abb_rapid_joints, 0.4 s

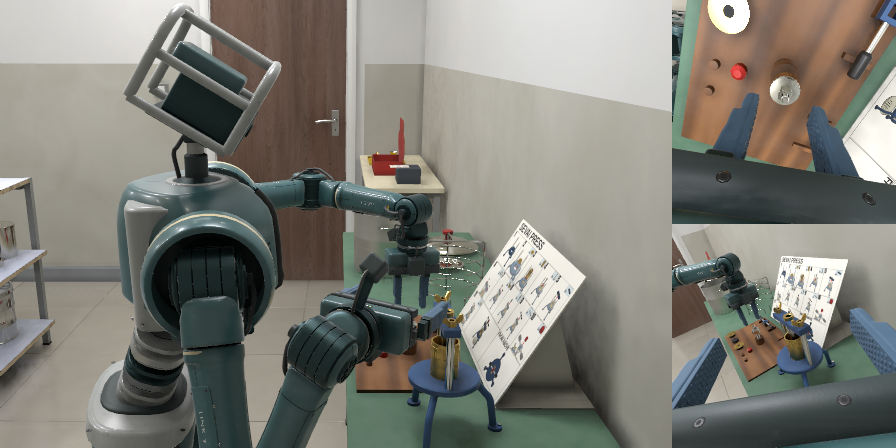R joints 3 22 57 139 -67 93 -21, 301 -279 325, 60 80 -7, 80 -61 -3, 110. L joints 84 50 -86 103 -94 91 143, 459 224 118, -1 0 -100, 100 0 -1, 44. Torso joints 361. Base. Camera 88 -1098 655, 15 96 -26, 99 -15 0
T_ROB_R: MoveAbsJ [2.5,22.3,57.1,139.5,-67.4,92.8,-20.6], vmax, fine, tool0;
T_ROB_R: g_MoveTo 110.0;
T_ROB_L: MoveAbsJ [83.7,49.6,-85.8,103.2,-94.1,90.6,143.5], vmax, fine, tool0;
T_ROB_L: g_MoveTo 44.1;
Set_torso [361.3];
Set_base [0.0,0.0,0.0];

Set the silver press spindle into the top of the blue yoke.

T_ROB_R: MoveAbsJ [2.4,22.0,57.1,139.5,-67.5,92.9,-20.8], vmax, fine, tool0;
T_ROB_L: MoveAbsJ [82.0,49.7,-86.3,102.8,-95.5,89.0,143.0], vmax, fine, tool0;
